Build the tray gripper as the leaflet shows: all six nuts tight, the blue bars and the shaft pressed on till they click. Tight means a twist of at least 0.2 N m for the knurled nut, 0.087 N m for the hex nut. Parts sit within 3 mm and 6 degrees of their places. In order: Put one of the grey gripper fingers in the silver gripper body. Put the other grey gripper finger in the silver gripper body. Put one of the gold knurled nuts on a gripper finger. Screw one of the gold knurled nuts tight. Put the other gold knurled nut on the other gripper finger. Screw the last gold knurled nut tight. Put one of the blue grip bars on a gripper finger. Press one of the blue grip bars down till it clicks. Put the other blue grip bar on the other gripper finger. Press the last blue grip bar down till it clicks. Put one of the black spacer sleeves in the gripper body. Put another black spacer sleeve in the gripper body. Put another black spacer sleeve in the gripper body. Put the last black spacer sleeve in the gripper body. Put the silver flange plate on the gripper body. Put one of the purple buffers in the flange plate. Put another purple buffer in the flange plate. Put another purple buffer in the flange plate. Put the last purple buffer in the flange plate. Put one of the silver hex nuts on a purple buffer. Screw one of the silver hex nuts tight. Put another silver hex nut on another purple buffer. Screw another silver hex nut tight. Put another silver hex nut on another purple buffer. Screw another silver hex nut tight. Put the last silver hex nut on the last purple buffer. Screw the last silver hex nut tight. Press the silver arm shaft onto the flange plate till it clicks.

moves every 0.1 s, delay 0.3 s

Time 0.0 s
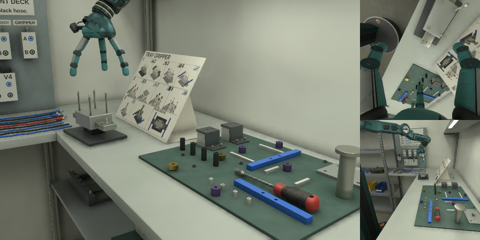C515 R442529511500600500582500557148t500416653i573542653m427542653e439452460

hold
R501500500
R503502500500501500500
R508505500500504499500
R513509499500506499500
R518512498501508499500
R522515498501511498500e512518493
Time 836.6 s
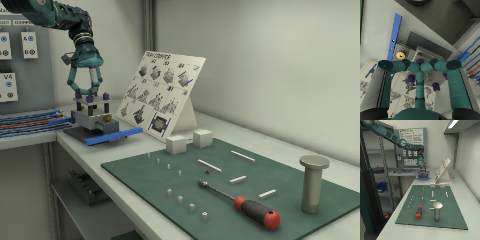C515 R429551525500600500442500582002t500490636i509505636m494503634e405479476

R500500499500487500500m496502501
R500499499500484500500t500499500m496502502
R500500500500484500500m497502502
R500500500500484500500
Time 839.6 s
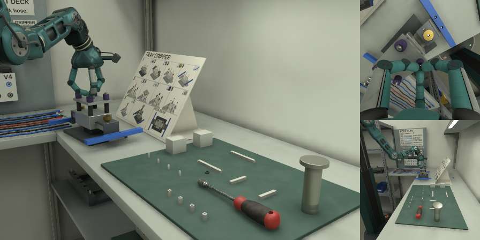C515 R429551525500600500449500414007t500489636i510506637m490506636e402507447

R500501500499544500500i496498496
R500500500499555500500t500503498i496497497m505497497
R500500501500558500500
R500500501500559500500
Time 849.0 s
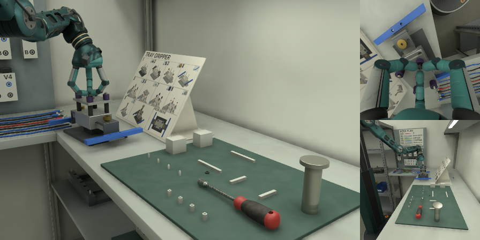C515 R429551525500600499404500529013t500485636i513507636m487507636e401493466

R500501499501481500500
R500500499500481500500
R500500500500481500500
R500500500500481500500
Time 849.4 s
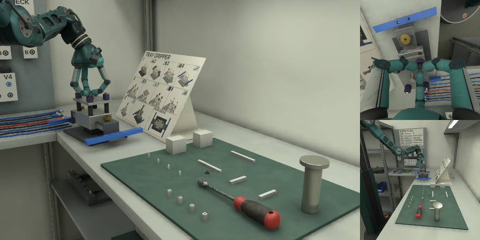C515 R429551525500600500400500502013t500485636i513507636m487507636e400497461

R500500500501480500500
R500500500501480500500
R500500500500481500500
R500500499500481500500
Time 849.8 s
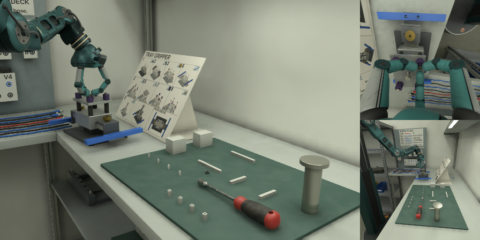C515 R429551525500600499403500474013t500485636i513507636m487507636e400501457

R500500500500481500500
R500500500500481500500
R500500500500481500500
R501500500501481500500
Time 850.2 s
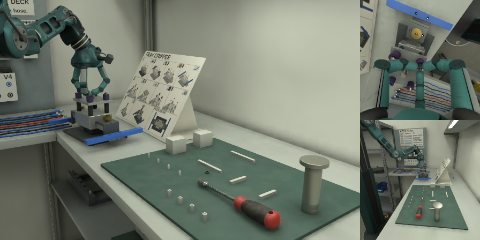C515 R429551525500600499415500448013t500485636i513507636m487507636e400504453

R501500500501481501500
R500500499500481501500
R500500500500481500500
R500500500500482500500
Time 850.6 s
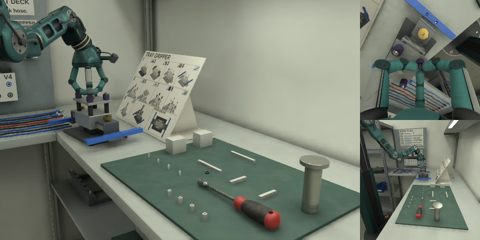C515 R429551525501600500432500426013t500485636i513507636m487507636e401506450

R500500500500489500500
hold
hold
hold
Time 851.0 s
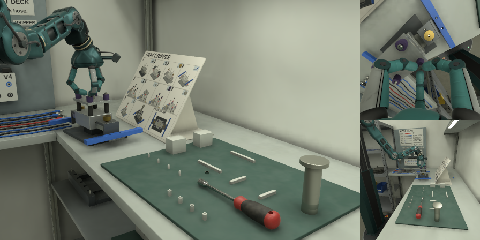C515 R429551525500600499454500411013t500485636i513507636m487507636e403507448

Rt500504501i496498501m504498501
hold
Rt500505500i496498500m504498500
Rt500505500i499500500m501500500
Rt500505500m500500499
R500501500500504500500t500501499i497498498m504498498
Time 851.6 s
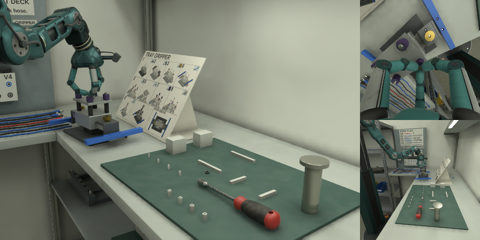C515 R429551525500600500454500411008t500488637i511506637m489506637e403507447

R499502499500523501500t500502497i494497496m506497496
R499502499499544501500
R499502499499556500500
R499502500500559499500
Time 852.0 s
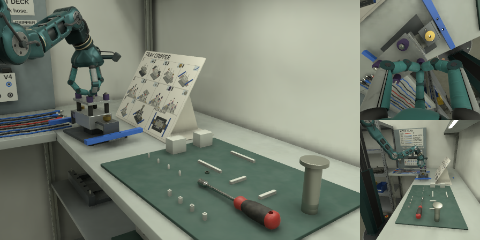C515 R429551525500600500453500412005t500491637i510506637m490506637e403507448

R499502500500559499500
R499501500499559500500
R499501501499559500500
R499501501499558499500
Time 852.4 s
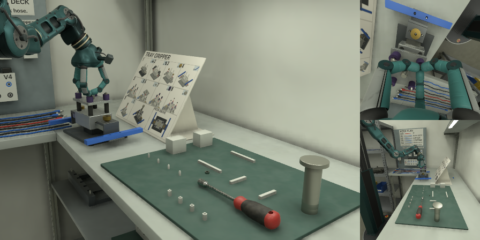C515 R429551525499600500407499464005t500490636i510506637m490506636e400503454

R499501501499554499500
R499501501499550500500
R500501501500538500500
R500501501500520500500
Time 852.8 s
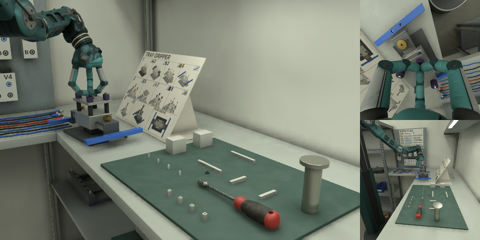C515 R429551525500600500410500544005t500490636i510506636m491505636e402491468

hold
hold
hold
Rt500501499i497499499m502499499
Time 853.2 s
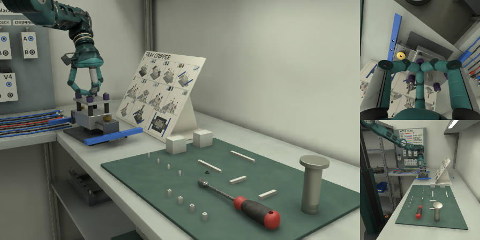C515 R429551525501600500445500584005t500490636i510506636m491505636e406478477

R500502501500498500500t500499500i499500500m501500500
R500502501500492500500i501501500m499501500
R500502501500485500500t500498500i502501500m498501500
R500501500500481500500t500497500i503502500m497502500
R500501500500480500500t500497500i503502500m497502500
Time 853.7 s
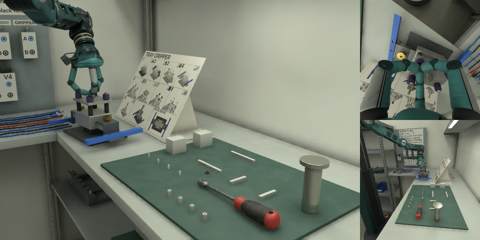C515 R429551525500600500445500584005t500490636i510506637m491505636e406477477

R500500500500480500500t500497500
R500500500500480500500
R500500500500480500500
R500500500500481500500
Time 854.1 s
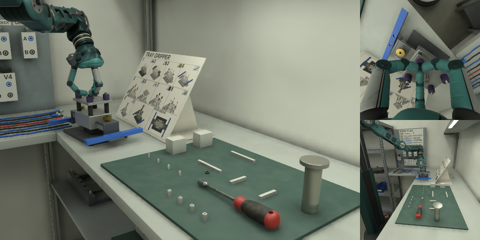C515 R429551525500600500427500568011t500487636i512507636m488507636e403484473

R500500500500481500500
R499500500500481500500
R500500500501481500500
R500500500501481500500
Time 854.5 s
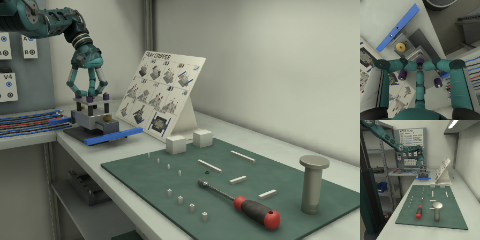C515 R429551525500600500411500545014t500485636i513508636m487507636e402490468

R500500499500481500500
R500500500500481500500
R500500500500480500500
R500500500500481500500
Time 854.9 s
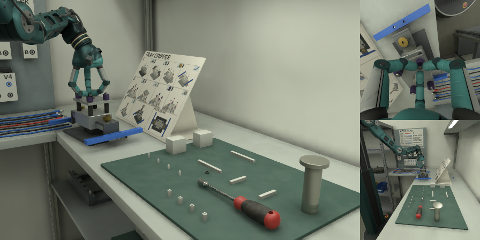C515 R429551525500600500402500519014t500485636i513508636m487507636e400496463

R500500500501481500500
R500501499501481500500
R500500499500481500500
R500500500500481500500
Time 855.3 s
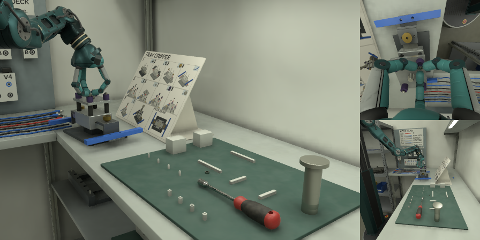C515 R429551525500600499400500491014t500485636i513508636m487507636e400500459

R500500501500481500500
R500501500500481500500
R500500500501481500500
R500500499501481500500
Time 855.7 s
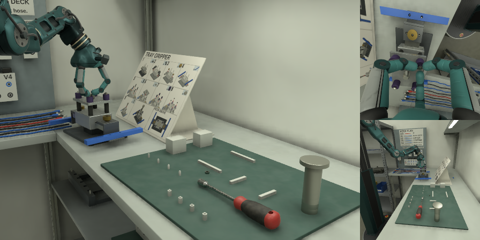C515 R429551525500600500407500464014t500485636i513508636m487507636e400503455

R500500499500481501500
R501500500500481501500
R501500500500480500500
R500500500500480500500
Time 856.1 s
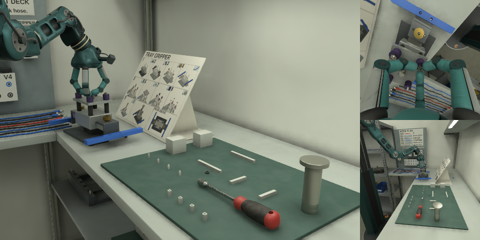C515 R429551525500600500420501440014t500485636i513508636m487507636e400506451

R500500500500481500500
R500500500501483500500
R500500500501489500500
hold
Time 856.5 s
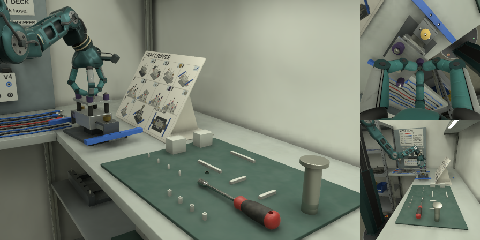C515 R429551525500600500440500420014t500485636i513508636m487507636e402507448

hold
hold
Rt500505500i496498500m504498500
R500500499
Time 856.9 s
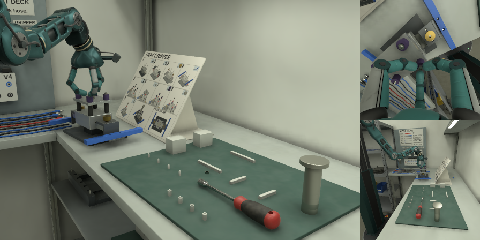C515 R429551525500600501455501411014t500485636i513508636m487507636e403507447

Ri496498500m504498500
Rt500504500i496497500m504497500
Rt500499500i499500499m501499499
R500500500499504500500t500501498i497498497m503498497
R500501500499523501500t500502498i496497496m505497496
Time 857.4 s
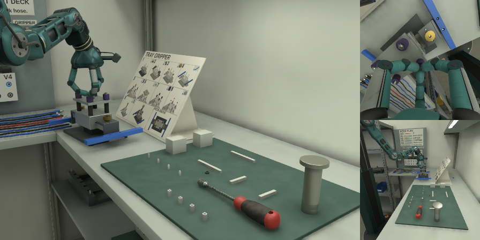C515 R429551525500600501454501411007t500489636i510506637m490506637e403507447

R500501500500544501500t500503498m504498497
R500501500500556500500
R500501501499558500500
R500501501499558500500i497498498
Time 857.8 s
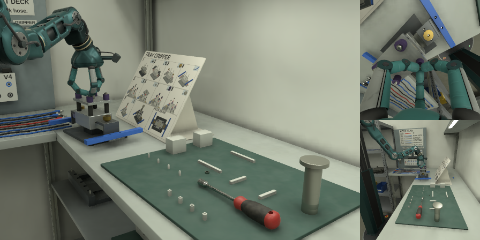C515 R429551525500600500444500417005t500489636i510505636m490506636e402507448

R500501501500559500500
R500501501500559500500
R500501501499558500500
R500501501499554500500
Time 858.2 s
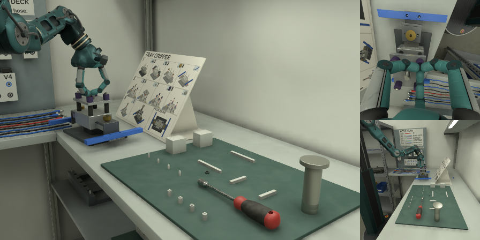C515 R429551525499600500401499484005t500489636i509505636m490506636e400501457

R500501501499551500500
R500501501500537501500
R500500501500518501500
hold
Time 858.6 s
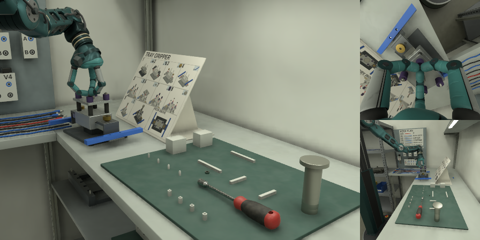C515 R429551525500600501421500561005t500490636i510506636m491505636e403487471

hold
Rt500501500i498498499m502498499
Ri499499499m501499499
R500501501500499501500t500500499i501500500m500500499
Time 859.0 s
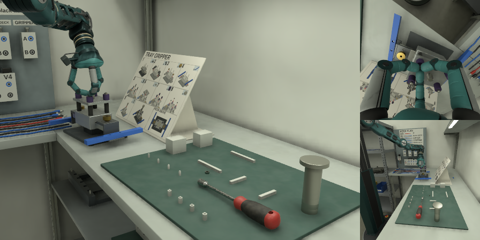C515 R429551525501600500446500584005t500490636i510506636m491505636e406478477

R500501501500492500500t500499500m499501500
R500501501500485500500t500498500i502501500m498501500
R499501499500481500500t500497500i502501500m497502501
R500501499500481500500i502501500
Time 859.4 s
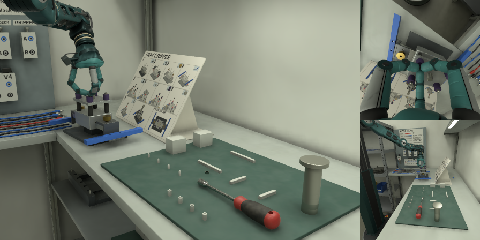C515 R429551525500600500444500583006t500489636i510506636m491505636e406477477

R500501499500481500500m498501500
R500500500500481500500i501501500
R500500500500480500500t500499501
R500500500500481500500
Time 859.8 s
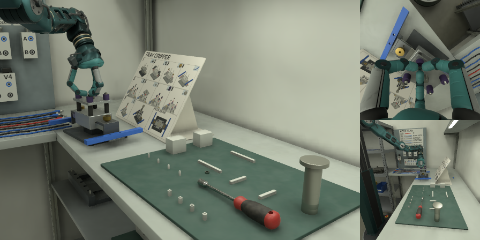C515 R429551525500600500424500566011t500486636i512507636m488507636e404485473

R500500500500481500500
R500500500500481500500
R500500500501481500500
R500500499501481500500
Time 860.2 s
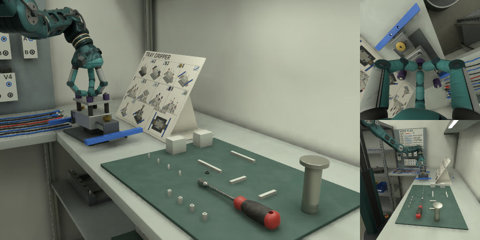C515 R429551525499600500409500542013t500485636i513507636m487507636e402490468

R500500499500480500500
R500500500500481500500
R500500500500481500500
R500500500501481500500
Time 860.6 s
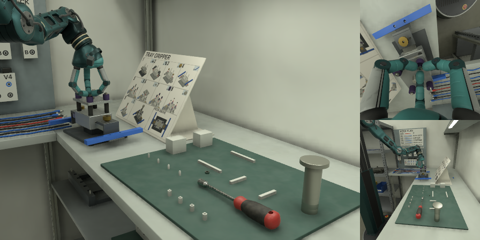C515 R429551525499600500401499515013t500485636i513507636m487507636e401496463

R500500500501481500500
R500501500500481500500
R500500500500481500500
R500500500500481500500
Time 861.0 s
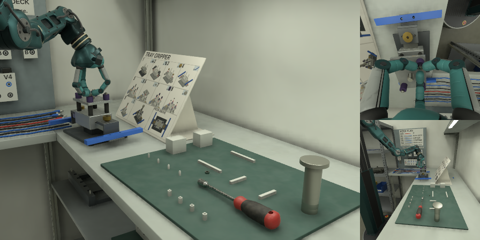C515 R429551525499600500401499487013t500485636i513507636m487507636e400500459

R500500500501481500500
R500500499500481500500
R500500499500481500500
R500500500500481500500
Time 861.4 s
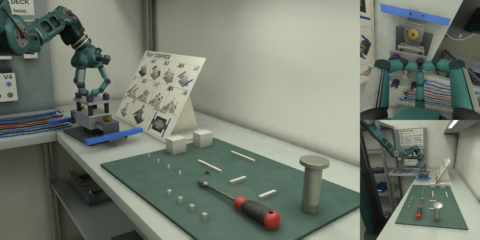C515 R429551525500600499408499461013t500485636i513507636m487507636e400503455

R500500500501481500500
R501499500501481500500
R500500500500480500500
R500501500500480500500
